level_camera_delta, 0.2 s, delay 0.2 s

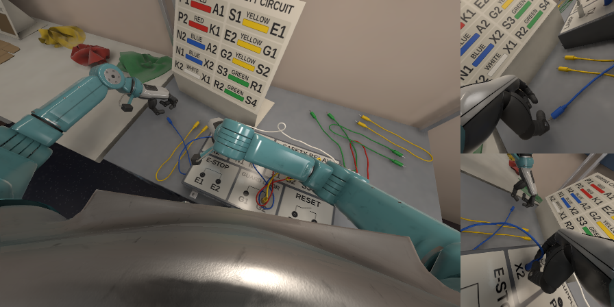R -42 452 265, -3 100 5, -28 -5 96, 0, tips 17 35 105, 19 54 108, 6 45 63. L -262 497 443, 0 100 0, -82 0 -57, 10, tips 18 -29 107, 18 -65 108, 6 -43 74. Base. Camera 1355, 0 90 44, 100 0 0

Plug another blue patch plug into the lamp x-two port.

R500500498499500499501t499493503i499510500m500500504 L499521488500499500501t500501500i500500500m500500500 B500500500
